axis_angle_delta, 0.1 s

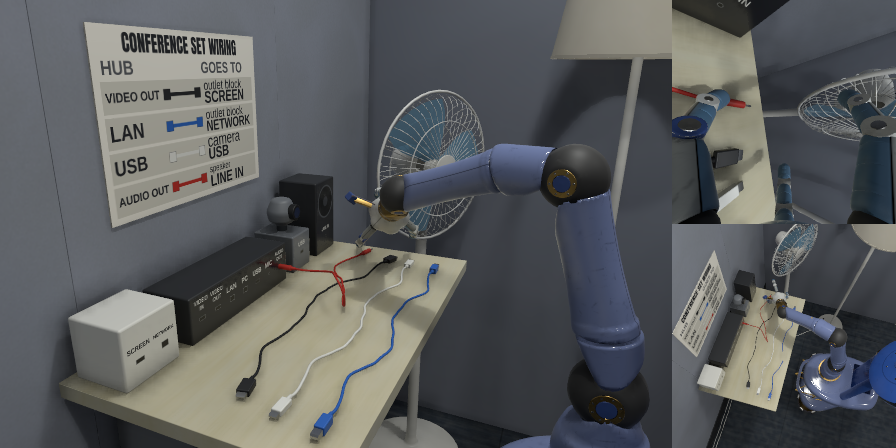R 542 -315 80, 39 -78 -50, -56 -63 54, 132, tips 0 -74 147, 64 37 147, -64 37 147. Base. Camera 156 792 441, 40 -87 -30, -91 -42 0

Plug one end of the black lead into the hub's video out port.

position: -0.4 1.1 -0.2; rotation: 0.62 0.07 -0.78 7.6; gripper: 11.6; thumb: 0.0 0.8 -0.1; index: -0.9 -0.5 -0.1; middle: 0.9 -0.5 -0.1
